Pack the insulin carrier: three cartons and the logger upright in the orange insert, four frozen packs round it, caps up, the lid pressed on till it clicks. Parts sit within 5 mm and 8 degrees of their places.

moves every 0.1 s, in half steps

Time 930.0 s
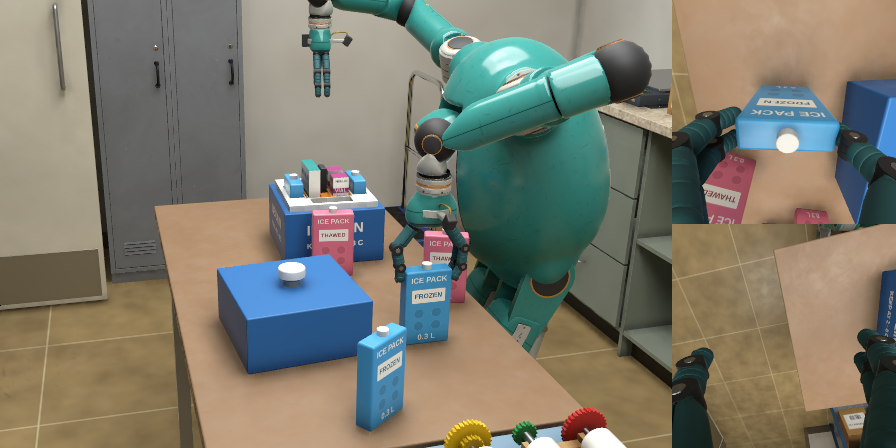C520 R490602789500600500512500401126t500425646i512574647m488574647e550558832 L540644581499600499403499476078t500551646i512455646m488455646e608554567

L500474500t500469495i500527496m500526496
L499446502t500468495
L500420500i500528496m500527496
L500404503
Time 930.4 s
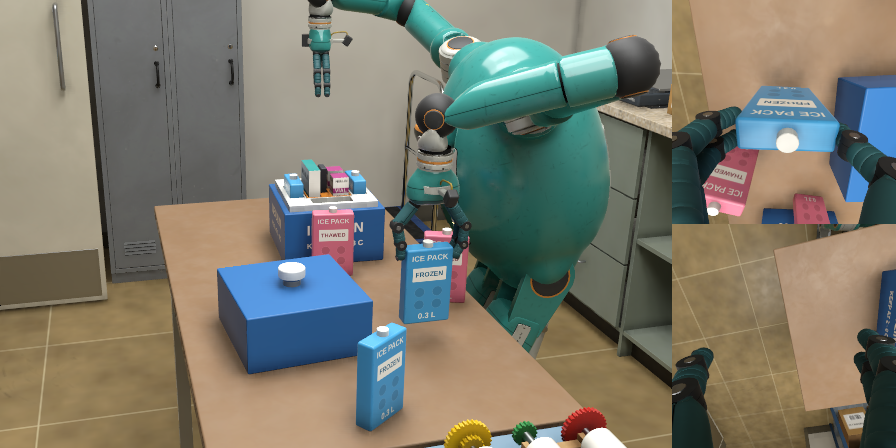C520 R490602789499600500512500401126t500425646i512574647m488574647e550558832 L540631581499600499403499475078t500551645i512455646m488455646e611552569

L496398512e515502504
L489402524e498508496
L480418545501502498500
L471434566
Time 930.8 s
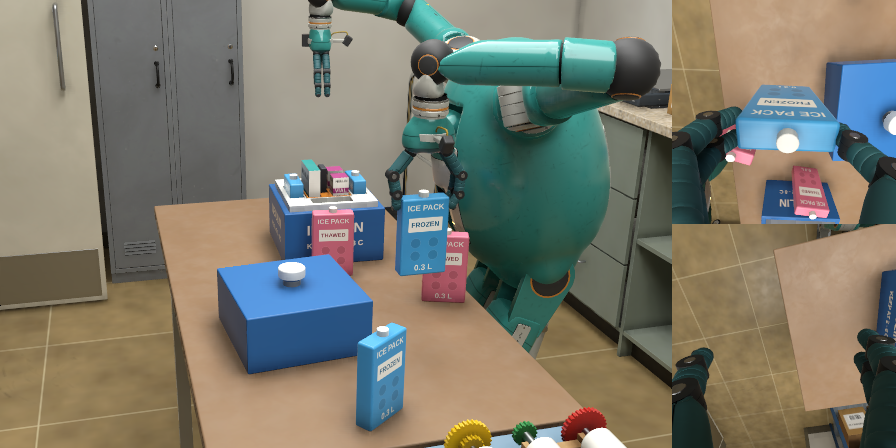C520 R490602789500600500512500401126t500425646i512574647m488574647e550557832 L537611588499600499403499476078t500551645i512455646m488455646e611553568

L464454581
L461468589
L459480592
L459486592500502500500
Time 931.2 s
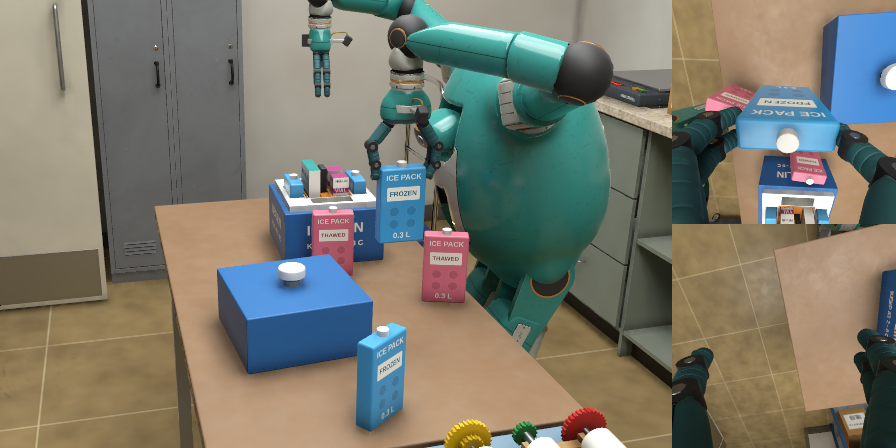C520 R490602789500600500512500401126t500425646i512574647m488574647e550557832 L529605605499600499403499476078t500551645i512455646m488455646e593554565

L457486594
L457486594e382502517
L459486595501500498500e385496530
L460486593
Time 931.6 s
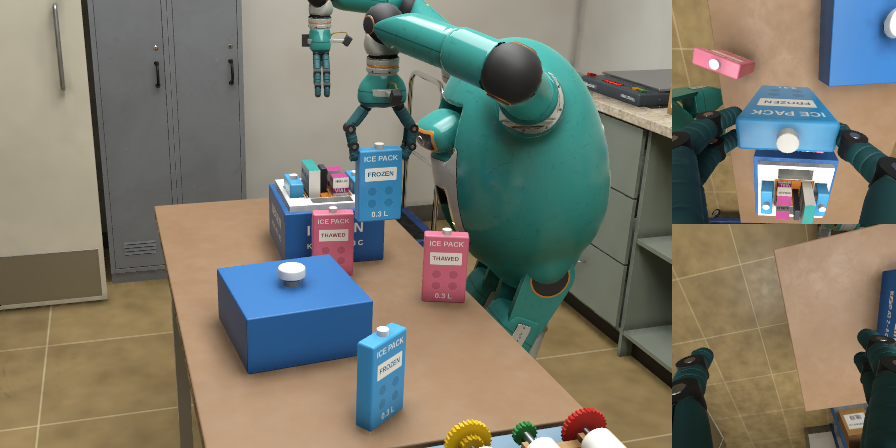C520 R490602789500600500512500401126t500425646i512574647m488574647e550558832 L520603626500600499403500477078t500551645i512455646m488455646e567555569

L459486592500502500500
L459484592
L459486595
L459486595
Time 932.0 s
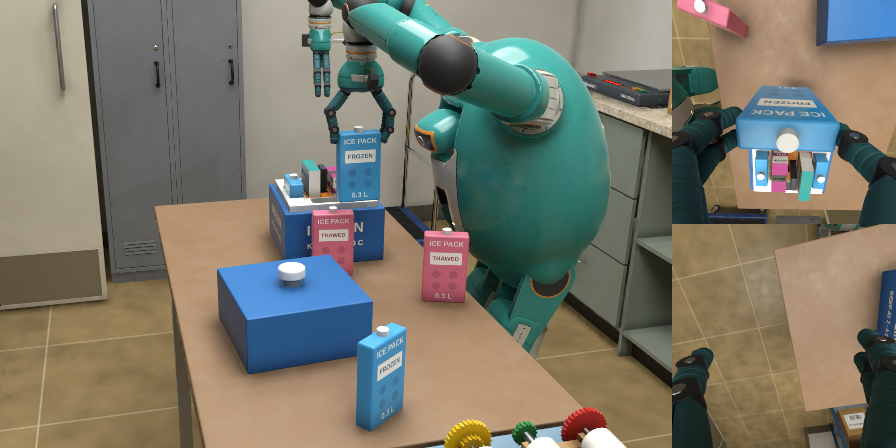C520 R490602789500600500512500401126t500425646i512574647m488574647e550558832 L511600647500600499403500478078t500551645i512455646m488455646e544554581

L457488594503502500500e427486575
L459492592
L460504590
L465520584
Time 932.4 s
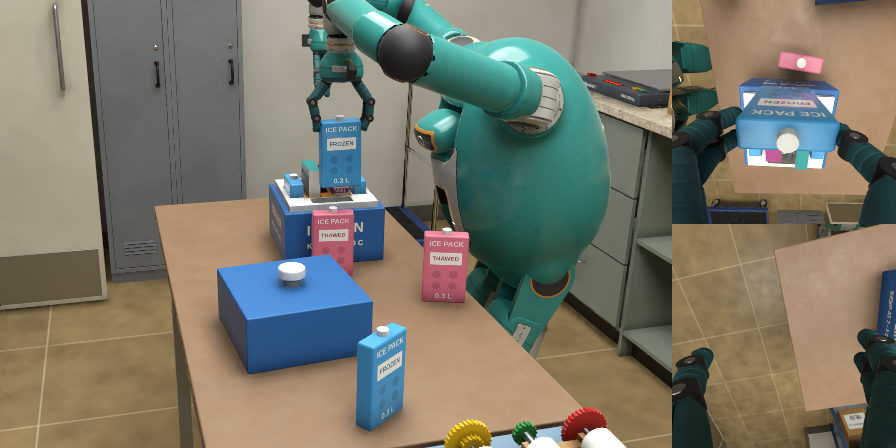C520 R490602789500600500512500401126t500425646i512574647m488574647e550558832 L501600670501600500402501478078t500551645i512455646m488455646e529552598

L476536557
L488542529
L495530509
L500512500
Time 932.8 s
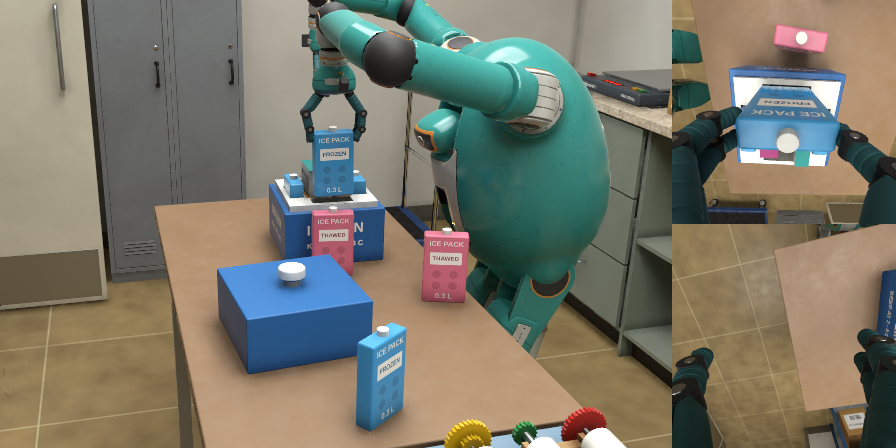C520 R490602789500600500512500401126t500425646i512574647m488574647e550558832 L499607676500600500402500478078t500551645i512455646m488455646e523556605

L500502497
hold
hold
L502498501
L500502503499500502500
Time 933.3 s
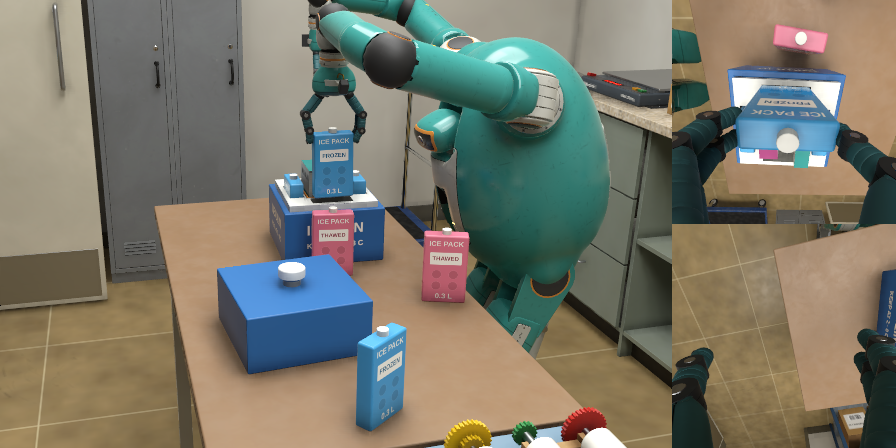C520 R490602789500600500512500401126t500425646i512574647m488574647e550558832 L499608676500600500402500478078t500551645i512455646m488455646e523556605

L501506506
L501508506500498503500
L500508503
L500510500
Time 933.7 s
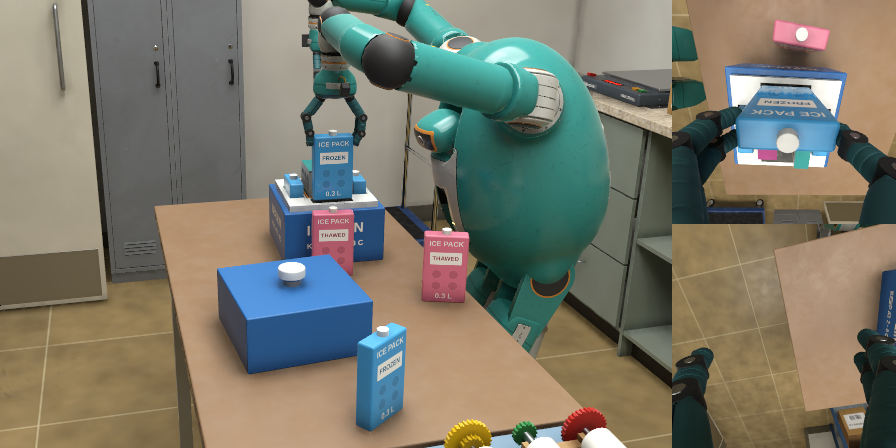C520 R490602789500600500512500401126t500425646i512574647m488574647e550558832 L499609677499600500403499478078t500551645i512455646m488455646e523557605

L500510500
L500506500
L500502500
hold
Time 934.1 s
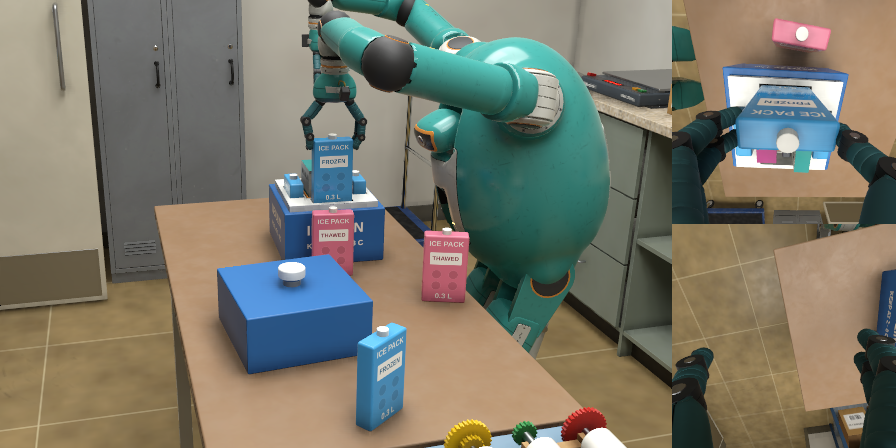C520 R490602789500600500512500401126t500425646i512574647m488574647e550558832 L499611677498600500403499478078t500551645i512455646m488455646e522558605

hold
hold
L500518500
L500540500
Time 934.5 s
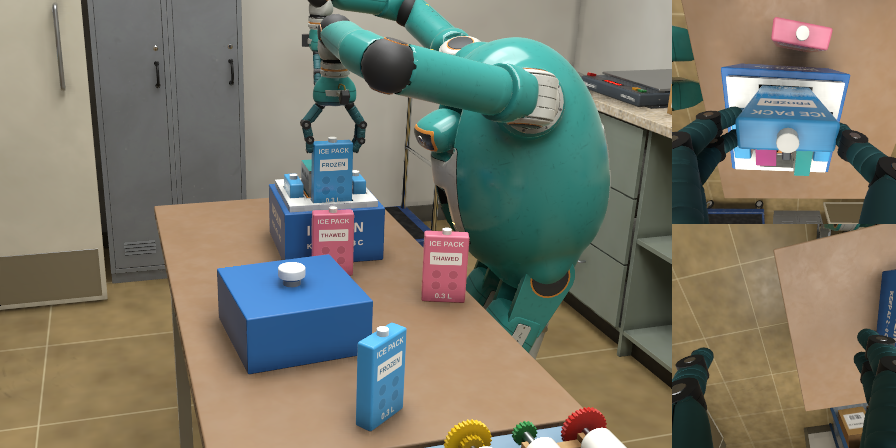C520 R490602789500600500512500401126t500425646i512574647m488574647e550558832 L499615677499600500403499478078t500551645i512455646m488455646e522559605

L500562500
L500572500
L500576500
L500570500
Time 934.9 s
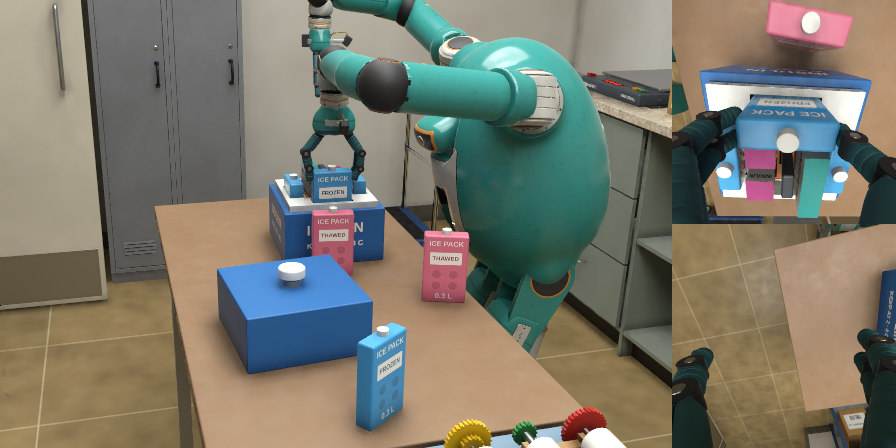C520 R490602789500600500512500401126t500425646i512574647m488574647e550558832 L499630677499600500403499478078t500551645i512455646m488455646e521567605

L500554500
L500536500
L500518500
hold
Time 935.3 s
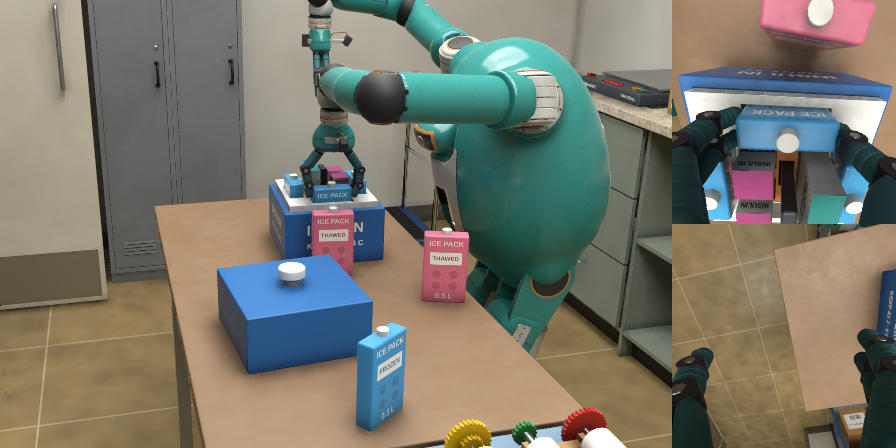C520 R490602789500600500512500401126t500425646i512574647m488574647e550558832 L498638677499600500403499478078t500551645i512455646m488455646e520572605

hold
Lt500475498i500521498m500520498
Lt500492500i500507500m500507500
Lt500501500i500499500m500499500
L500492500t500502500i500498500m500498500
L500470500t500503500i500497500m500497500
L502450494t500503500i500496500m500496500
